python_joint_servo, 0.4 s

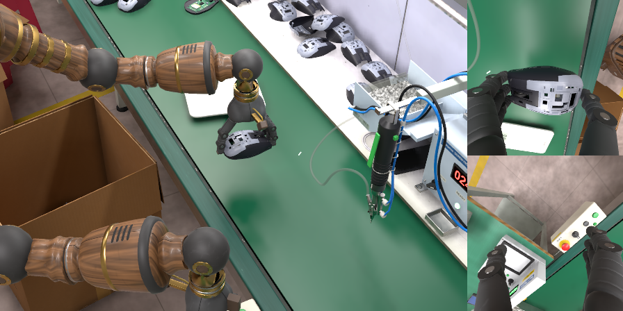R joints 53 -17 51 -11 -104 -79, 692 -57 210, 0 0 -100, 0 100 0, 126, tips 0 -75 145, 23 74 147, 0 74 147, -23 74 147. L joints 29 37 63 32 -97 25, 562 560 115, 0 0 -100, -76 -65 0, 114, tips 0 67 146, 23 -65 147, 0 -65 147, -23 -64 147. Torso joints 809. Camera 972 -754 1353, -23 69 -68, 95 32 0
right.servo_j([0.919, -0.305, 0.885, -0.190, -1.823, -1.370])
right.gripper.move(0.126)
right.move_thumb(0.000, -0.075, 0.145)
right.move_index(0.023, 0.074, 0.147)
right.move_middle(0.000, 0.074, 0.147)
right.move_ring(-0.023, 0.074, 0.147)
left.servo_j([0.504, 0.642, 1.107, 0.558, -1.687, 0.439])
left.gripper.move(0.114)
left.move_thumb(0.000, 0.067, 0.146)
left.move_index(0.023, -0.065, 0.147)
left.move_middle(0.000, -0.065, 0.147)
left.move_ring(-0.023, -0.064, 0.147)
torso.move(0.809)

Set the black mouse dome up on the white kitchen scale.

right.servo_j([0.920, -0.304, 0.884, -0.189, -1.822, -1.370])
left.servo_j([0.422, 0.827, 1.094, 0.742, -1.649, 0.292])
left.gripper.move(0.099)
left.move_thumb(0.000, 0.051, 0.149)
left.move_index(0.023, -0.055, 0.149)
left.move_middle(0.000, -0.054, 0.149)
left.move_ring(-0.023, -0.055, 0.149)
